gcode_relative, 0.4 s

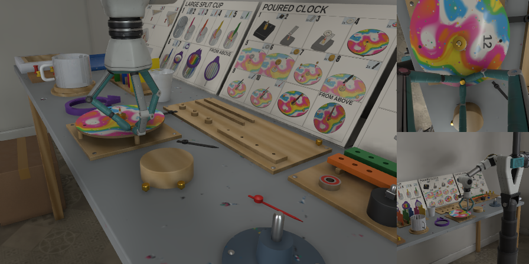R 416 41 12, 0 0 -100, 79 -62 0, 12, tips 0 -12 166, 10 6 167, -11 6 167. Camera 179 -519 284, 53 75 -39, 82 -58 0

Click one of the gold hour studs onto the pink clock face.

G91 G1 X-0.2 Y0.2 Z1.2 A0.0 B0.0 C0.0 S17.1
M100 (thumb) 0.0 -1.4 -0.1
M100 (index) 1.1 0.7 0.0
M100 (middle) -1.0 0.4 0.0
